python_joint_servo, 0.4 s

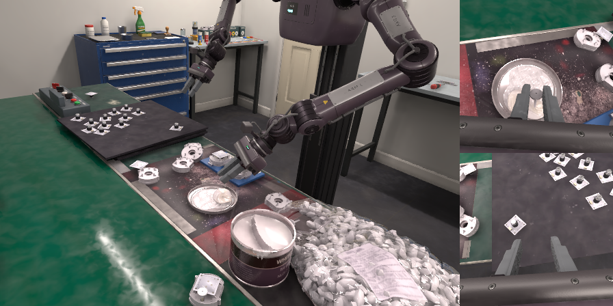R joints 38 85 -90 124 3 -32 -100, 426 -286 152, 66 12 -74, 18 -98 0, 42. L joints 20 58 -60 91 -5 -17 -107, 545 258 72, 69 -25 -68, -22 -97 13, 18. Torso joints 832. Base. Camera 949 965 557, -46 -77 -45, -87 49 5
right.servo_j([0.671, 1.478, -1.564, 2.161, 0.055, -0.564, -1.738])
right.gripper.move(0.042)
left.servo_j([0.355, 1.005, -1.046, 1.597, -0.083, -0.291, -1.873])
left.gripper.move(0.018)
torso.move(0.832)
base.move(0.000, 0.000, 0.000)

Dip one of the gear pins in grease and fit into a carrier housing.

left.servo_j([0.342, 0.928, -1.111, 1.486, 0.098, -0.218, -2.091])
left.gripper.move(0.012)
